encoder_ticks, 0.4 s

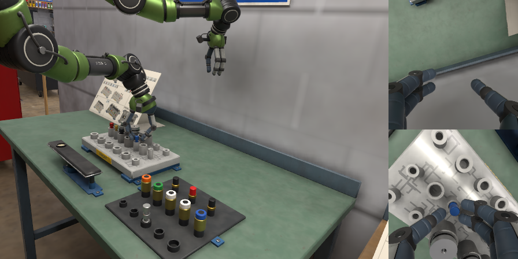R joints -50 20 66 -32 -73 -118, 446 140 88, -13 -7 -99, -98 14 12, 19, tips 0 -19 145, 12 20 146, -12 14 145. L joints 1 55 42 -40 -101 -88, 744 302 312, 0 0 -100, -17 99 0, 53, tips 0 36 146, 12 -34 147, -12 -34 147. Torso joints 837. Base. Camera 400 -798 440, 24 92 -32, 97 -22 9
1479,2276,2797,1689,1216,709,19,0,-19,145,12,20,146,-12,14,145,2059,2669,2531,1592,901,1051,53,0,36,146,12,-34,147,-12,-34,147,837,0,0,2048

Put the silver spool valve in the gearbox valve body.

1479,2270,2833,1694,1191,692,22,0,-20,145,12,19,147,-12,18,146,2059,2668,2531,1592,900,1051,54,0,37,146,12,-34,147,-12,-35,147,837,0,0,2048
